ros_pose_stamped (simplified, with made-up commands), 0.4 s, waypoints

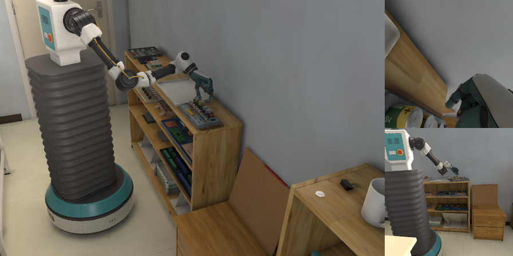R 427 -617 959, -35 -52 -77, 83 -56 0, 21, tips 15 22 124, 15 72 126, 7 43 74, -10 40 66, -21 39 59. Base. Camera -703 -1806 1723, 57 65 -50, 76 -65 3
pose: {position: {x: 0.4272, y: -0.6170, z: 0.9586}, orientation: {x: 0.834, y: 0.439, z: -0.296, w: 0.158}}
gripper: {position: 0.0207}
thumb: {thumb_x: 0.0149, thumb_y: 0.0218, thumb_z: 0.1241}
index: {index_x: 0.0151, index_y: 0.0719, index_z: 0.1256}
middle: {middle_x: 0.0067, middle_y: 0.0430, middle_z: 0.0740}
ring: {ring_x: -0.0098, ring_y: 0.0404, ring_z: 0.0659}
little: {little_x: -0.0210, little_y: 0.0387, little_z: 0.0592}
base: {forward: 0.0000, left: 0.0000, turn_left: 0.000}

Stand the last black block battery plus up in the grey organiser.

pose: {position: {x: 0.4798, y: -0.5040, z: 0.9404}, orientation: {x: 0.947, y: 0.261, z: -0.179, w: 0.047}}
gripper: {position: 0.0206}
thumb: {thumb_x: 0.0148, thumb_y: 0.0219, thumb_z: 0.1241}
index: {index_x: 0.0151, index_y: 0.0717, index_z: 0.1256}
middle: {middle_x: 0.0066, middle_y: 0.0431, middle_z: 0.0742}
ring: {ring_x: -0.0099, ring_y: 0.0402, ring_z: 0.0661}
little: {little_x: -0.0207, little_y: 0.0387, little_z: 0.0592}
base: {forward: 0.0001, left: 0.0002, turn_left: 0.000}
